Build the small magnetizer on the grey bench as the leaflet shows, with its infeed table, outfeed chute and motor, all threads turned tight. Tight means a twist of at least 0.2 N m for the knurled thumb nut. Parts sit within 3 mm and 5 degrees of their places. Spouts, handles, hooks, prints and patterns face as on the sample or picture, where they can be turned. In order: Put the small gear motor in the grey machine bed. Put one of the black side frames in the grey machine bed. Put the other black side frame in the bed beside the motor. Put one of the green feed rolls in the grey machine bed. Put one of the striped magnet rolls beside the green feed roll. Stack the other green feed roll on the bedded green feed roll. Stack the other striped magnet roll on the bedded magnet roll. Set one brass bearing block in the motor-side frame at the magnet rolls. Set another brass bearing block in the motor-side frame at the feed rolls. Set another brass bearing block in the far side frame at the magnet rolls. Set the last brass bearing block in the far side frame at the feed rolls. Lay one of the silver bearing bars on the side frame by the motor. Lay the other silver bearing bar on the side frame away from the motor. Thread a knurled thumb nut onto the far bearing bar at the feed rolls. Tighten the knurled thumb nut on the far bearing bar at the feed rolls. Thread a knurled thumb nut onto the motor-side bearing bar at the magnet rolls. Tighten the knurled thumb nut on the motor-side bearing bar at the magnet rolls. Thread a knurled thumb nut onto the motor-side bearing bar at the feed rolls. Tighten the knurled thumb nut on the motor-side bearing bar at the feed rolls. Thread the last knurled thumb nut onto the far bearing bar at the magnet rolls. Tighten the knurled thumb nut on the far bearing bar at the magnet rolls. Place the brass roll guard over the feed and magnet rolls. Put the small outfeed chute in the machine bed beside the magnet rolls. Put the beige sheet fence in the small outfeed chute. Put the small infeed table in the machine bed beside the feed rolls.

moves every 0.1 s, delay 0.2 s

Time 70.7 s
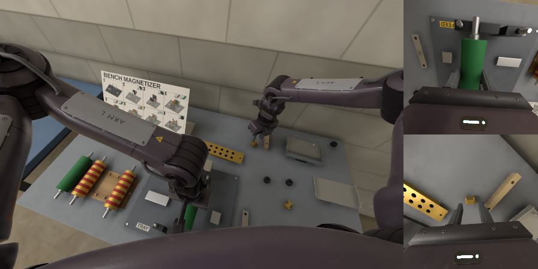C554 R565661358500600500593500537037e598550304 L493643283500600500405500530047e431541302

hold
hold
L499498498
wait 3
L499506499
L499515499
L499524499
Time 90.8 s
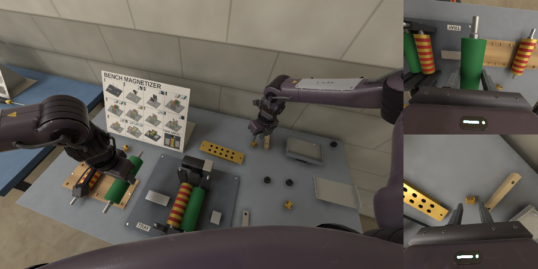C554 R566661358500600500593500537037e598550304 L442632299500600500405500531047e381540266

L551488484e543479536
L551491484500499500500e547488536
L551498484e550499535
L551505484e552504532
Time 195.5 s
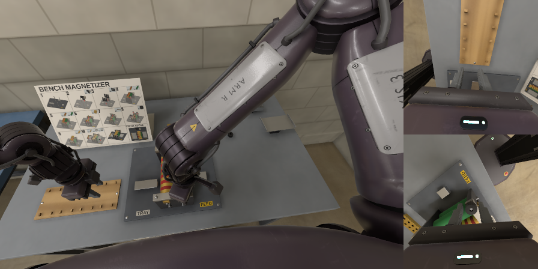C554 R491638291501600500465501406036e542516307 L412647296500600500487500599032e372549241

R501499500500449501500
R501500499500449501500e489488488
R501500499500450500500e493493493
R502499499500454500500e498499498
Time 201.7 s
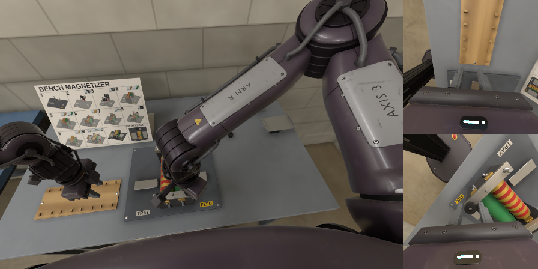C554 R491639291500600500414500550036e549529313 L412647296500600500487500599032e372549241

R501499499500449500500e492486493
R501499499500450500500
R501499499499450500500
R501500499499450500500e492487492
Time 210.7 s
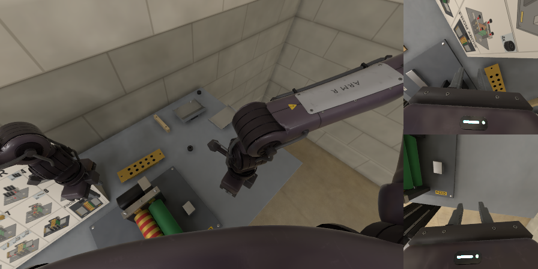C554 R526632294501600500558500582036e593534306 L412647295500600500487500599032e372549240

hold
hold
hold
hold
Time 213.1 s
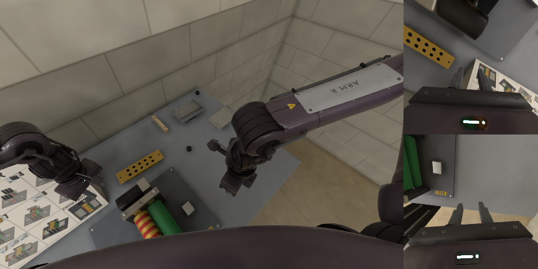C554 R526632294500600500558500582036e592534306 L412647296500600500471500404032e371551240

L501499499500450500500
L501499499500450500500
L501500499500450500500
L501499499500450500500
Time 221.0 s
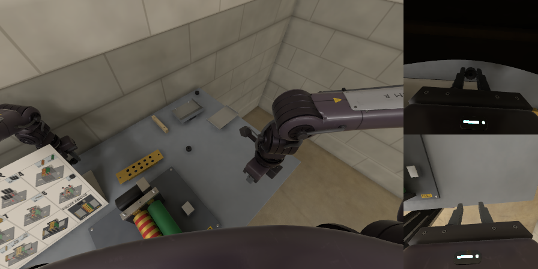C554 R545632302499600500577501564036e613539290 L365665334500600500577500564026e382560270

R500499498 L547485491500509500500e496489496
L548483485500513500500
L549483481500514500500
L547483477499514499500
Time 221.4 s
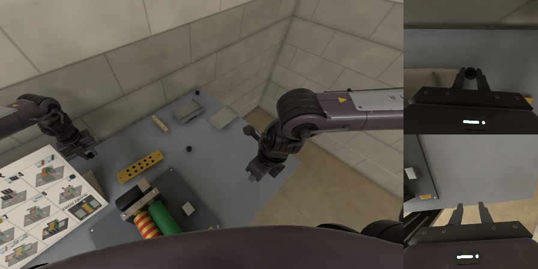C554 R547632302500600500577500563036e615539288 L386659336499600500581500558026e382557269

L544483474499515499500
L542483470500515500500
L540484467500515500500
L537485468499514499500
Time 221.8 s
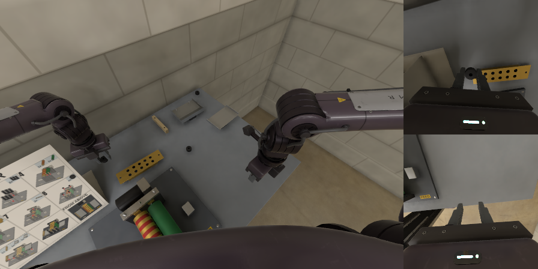C554 R546632303500600500577500564036e615539288 L406652327500600500592500538026e379554264

L533487473499512499500e499495499
L522495482500508500500e501496502
L512504489500504500500
hold
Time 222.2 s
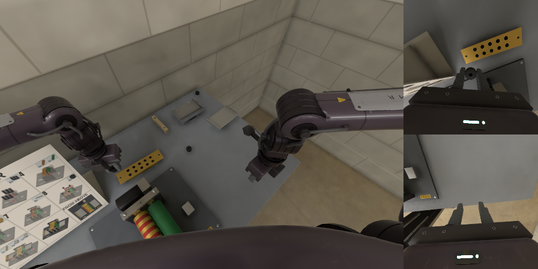C554 R546632303500600500577500564036e614539289 L422646314500600500598500518026e377552261

L501501498
hold
hold
hold
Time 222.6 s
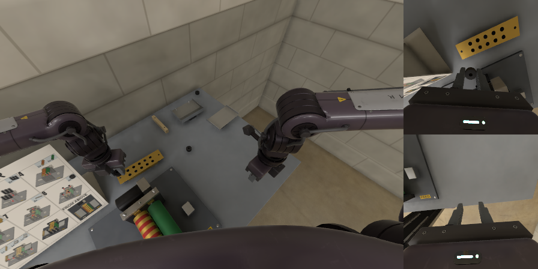C554 R546632303500600500577500564036e615539288 L425647311500600500599500515026e377552261

hold
L499500500
hold
hold
hold
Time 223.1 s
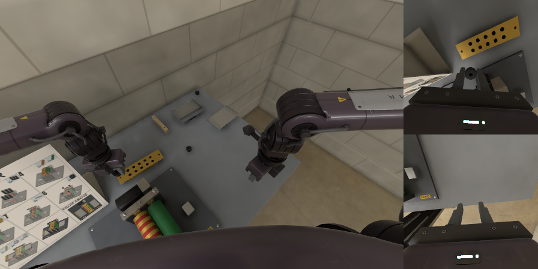C554 R546632303499600500577500564036e614539289 L424647311500600500599500515026e377552261

B500499502
B500497508
B500494516
B500491524
B500488532
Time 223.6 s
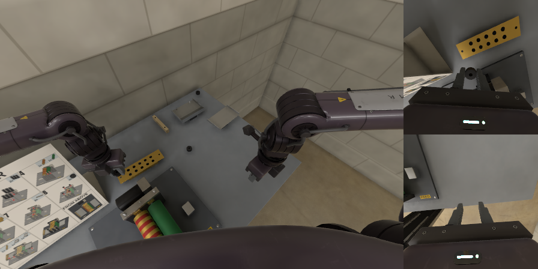C554 R546632303500600500577500564036e615539289 L425647311500600500599500515026e377552261

B501485540
B501483547
B501481553
B501478559
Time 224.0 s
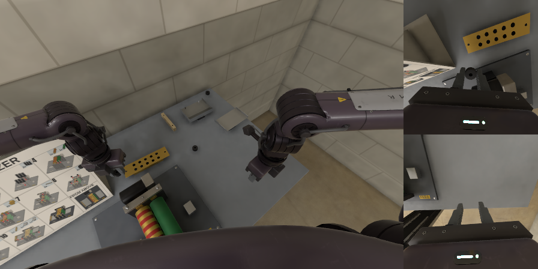C554 R547632303500600500577500564036e615539289 L425647311500600500599500515026e377552261

B502476565
B502475570
B502473574
B502472577
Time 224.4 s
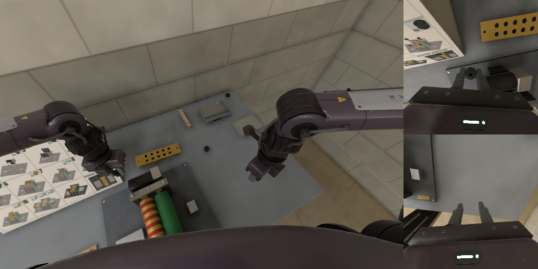C554 R547632303500600500577500564036e615539289 L425647311500600500599500515026e377552261

B503471578
B503471580
B503470582
B502470582
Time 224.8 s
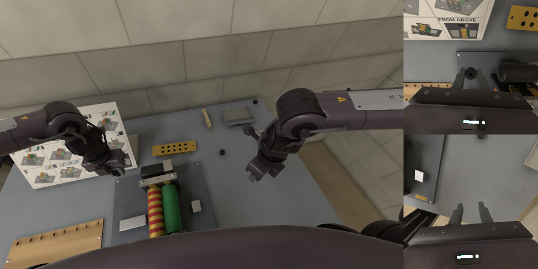C554 R546632303500600500577500564036e615539289 L425647311500600500599500515026e377552261

B502471580
B502472577
B503473575
B502474572
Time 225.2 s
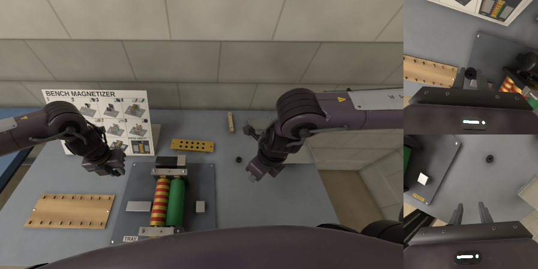C554 R546632303499600500577500564036e614539289 L424647311500600500599500515026e377552261

B502475567
B502477562
B501480556
B501482550
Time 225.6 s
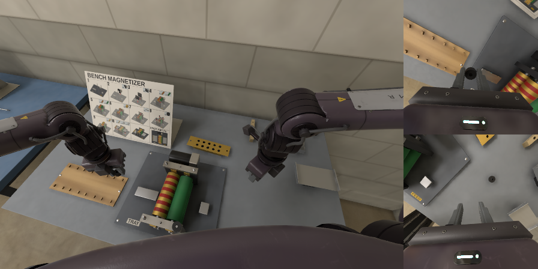C554 R546632303500600500577500564036e614539289 L424647311500600500599500515026e377552261

B501484544
B501487536
B500490528
B500493519
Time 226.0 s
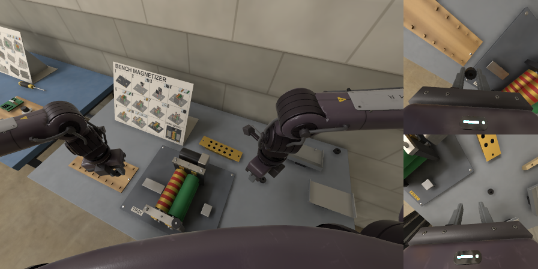C554 R546632303500600500577500564036e614539289 L424647311500600500599500515026e377552261

B500496511
hold
hold
R510502501500503500503 L508495501500502500500
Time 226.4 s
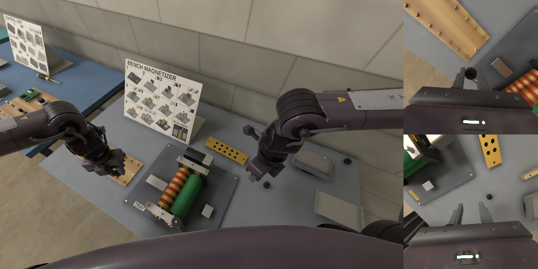C554 R546632303499600500577500564036e614539289 L424647311500600500599500515026e377552261

R523504504500506500500 L519489503500503500500
R538507507500509500500 L533482505500505500500
R549509509500511500500 L542477506500507500500e519482531
R554509509500512500500 L546475507500508500500e527470536
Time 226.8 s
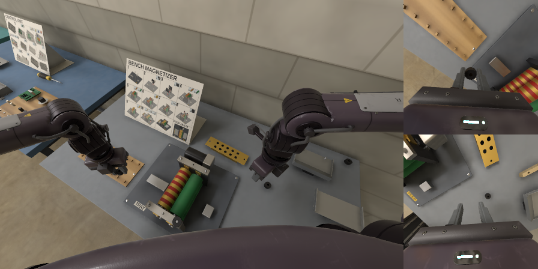C554 R551633304500600500580500560040e619541284 L429645312500600500599500513026e379551264

R554509509500513500500 L545475508500508500500e532467535
R552510509500513499500 L545477508500508500500e533474532
R551510510500513499500 L545478508500508500500e534480529
R551510512501513499500 L545481508500508500500e539477527
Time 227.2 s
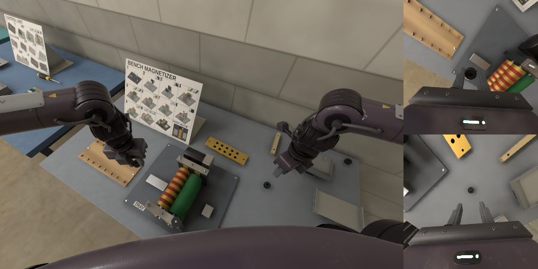C554 R573637308499600500590501544039e628549264 L447634315500600500600500501026e388540278

R551511512501512499500 L546485508500508499500e541480524
R551512512500512500500 L546495508500507499500
R550512512500513500500 L543505507500506500500
R549511513501513499500 L530513505500504500500
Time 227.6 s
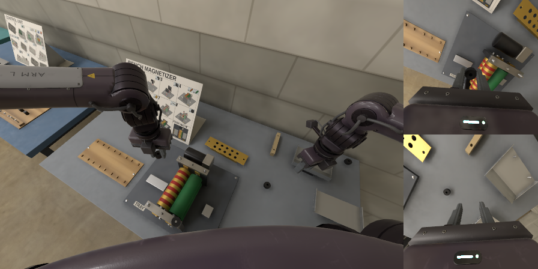C554 R596642313500600500596500526039e631555252 L467627319500600500599500489026e405531290

R549511514501512499500 L515516502500502499500
R549511514500512499500 L504511499
R548511513500513499500
R549512513501512499500
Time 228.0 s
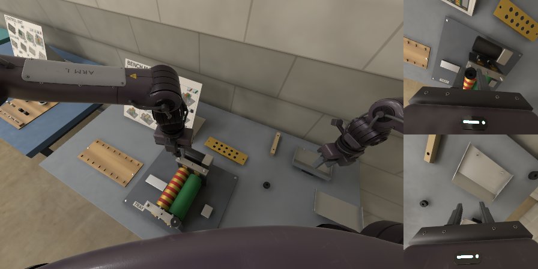C554 R618648319499600500600501507039e630555250 L481631322500600499598500482026e417534297

R550512514501512500500 L499499499
R550513514500512500500
R549513514500512499500
R546513513500512499500
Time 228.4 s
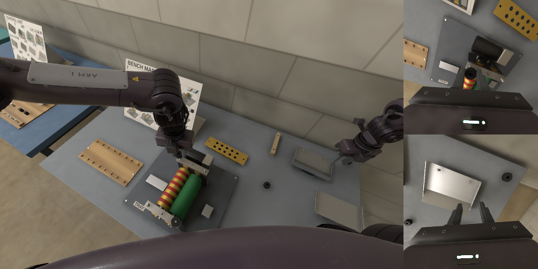C554 R641654326499600500599501488039e629553259 L482632322500600500598500482026e417535297

R542513512500511499500
R533512509501509499500e477527537
R522510505501506499500e478530529
R510506500
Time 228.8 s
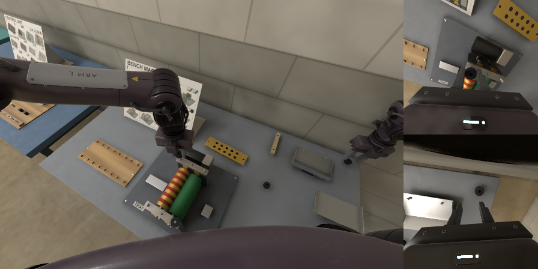C554 R660660331499600499596501473039e622556277 L481632322500600500598500482026e417535297

hold
hold
hold
hold
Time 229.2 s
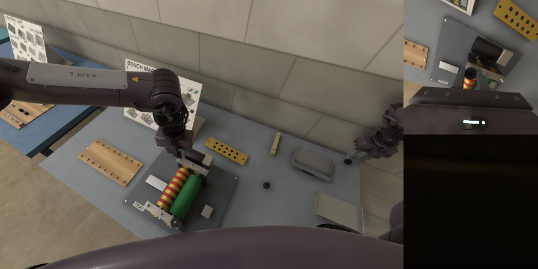C554 R668664334500600500594500466039e617564284 L481632322500600500598500482026e417535297

hold
R497498498 L499500499
R496497497 L498500499
R496497497
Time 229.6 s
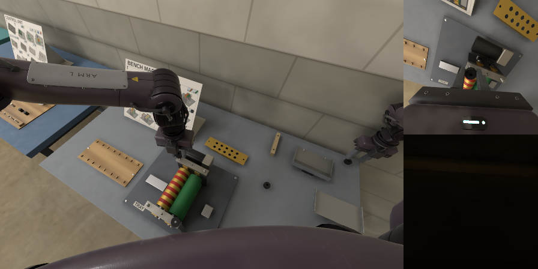C554 R668664334500600500594500466039e617564284 L481632322500600500598500482026e417535297

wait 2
L499499499
hold
L499502499
L499506499
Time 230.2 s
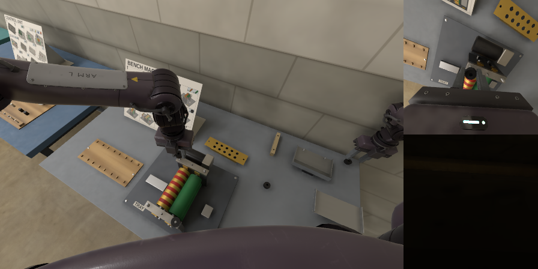C554 R667664333500600500594500466039e618563283 L481632322500600500598500482026e417535297

L499507499
L499506499
L499504499
hold
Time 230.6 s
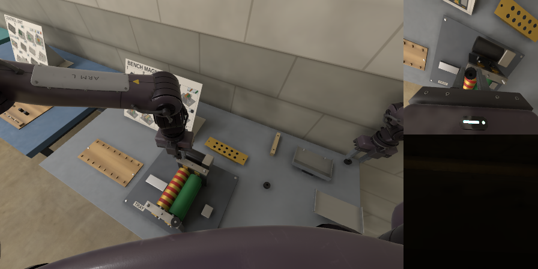C554 R667664333500600500594500466039e618563283 L481634322500600500598500483026e417536297

hold
L499503498
L499506498
L499505499
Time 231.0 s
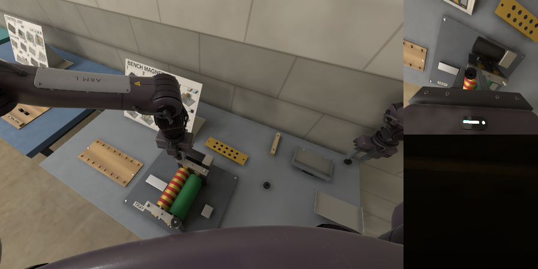C554 R667664333500600500594500466039e618563283 L481636322500600500598500482026e417537297

hold
hold
L499501499501523500490e508493501
L499501499501546500490
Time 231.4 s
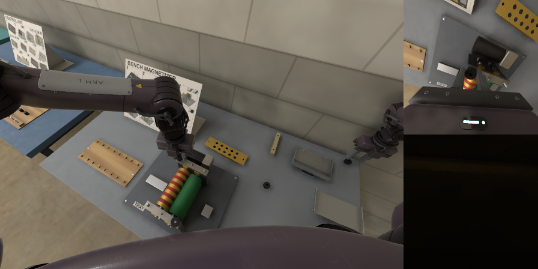C554 R667664334500600500594500466039e618563283 L481637322500600500598500482026e417538298

L499501499500554501490e510485500
L499501499500555501500
L499501499500555500500
L499501499500555500500e511485499
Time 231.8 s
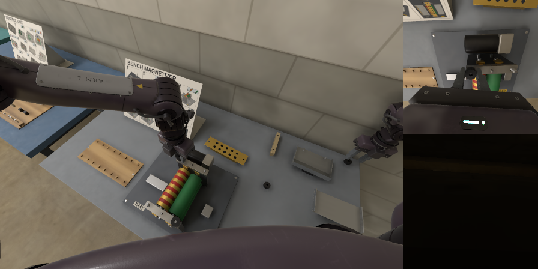C554 R667664334500600500594500466039e618563283 L481637322500600500582500442025e420533298

L499501499500556501500
L499501499500556501500
L499501499500555500500e513486498
L499501499500555500500
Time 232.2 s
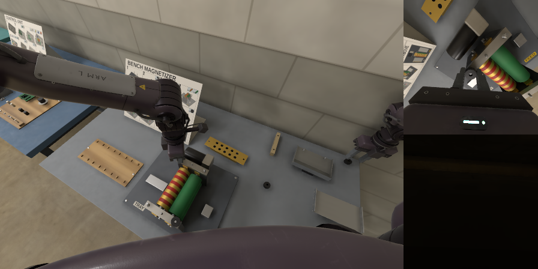C554 R667664334500600500594500466039e618563284 L481637322500600500501500400025e424527297

L499501499500555500500e508495500
L499501499500555500500e504499501
L499501499500555500500e503501501
L499501499500555500500e501503502
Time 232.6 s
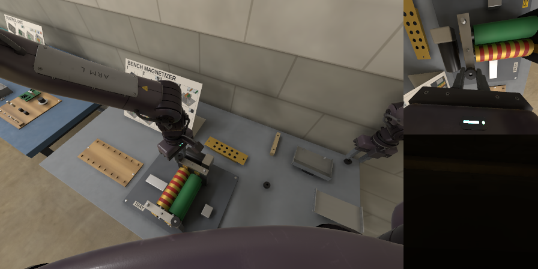C554 R667664334500600500594500466039e618563284 L481637322500600500427500432025e427522296

L499501499500555500500
L499501499500555500500e504500501
L499501499500554500500e503502501
L499501499500554500500e502504502
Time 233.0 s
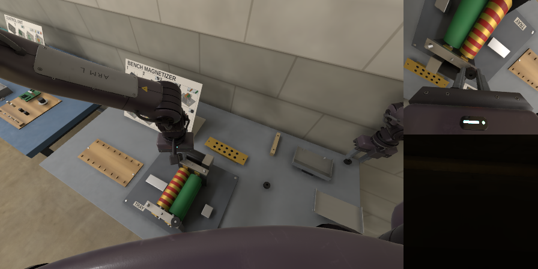C554 R667664334500600500594500466039e618563283 L481638322500600500400500509025e428521296

L499501499500555500500e503502502
L499501499500555500500e503502502
L499501499500555500500e502503502
L499501499500555500500e504502501
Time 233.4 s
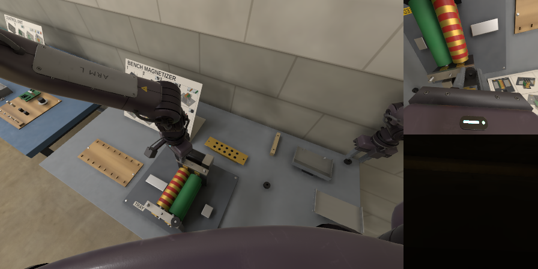C554 R667664334500600500594500466039e618563283 L481638322500600500439500579025e428521295

L499501499500555500500e504504502
L499501499500555500500e503503502
L499501499500555500500e503502502
L499501499500555500500
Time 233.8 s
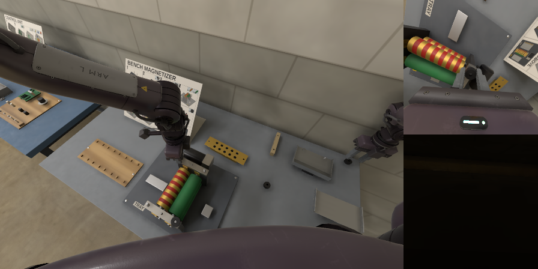C554 R667664334500600500594500466039e618563283 L481637322500600500518500598025e427521295

L499501499500555500500
L499501499501551500500
L499501499501532500500
L499501499500512500500
